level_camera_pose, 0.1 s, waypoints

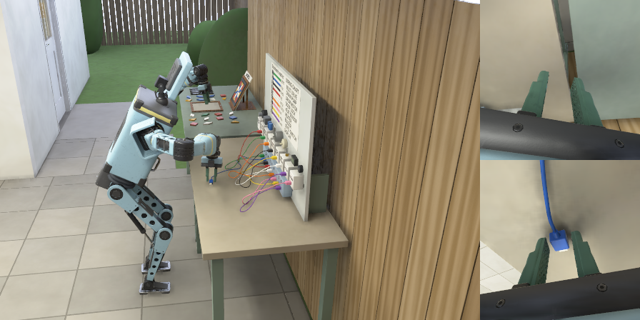R -153 1137 2292, -5 98 -21, 100 3 -8, 30. L -210 906 2969, 19 98 -5, 25 0 97, 30. Base. Camera 1160, 0 41 91, 100 0 0
R462784823495598479600503492030 L447727992519598495525500597030 B500500500

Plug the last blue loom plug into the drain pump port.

R462784823495598479600503492000
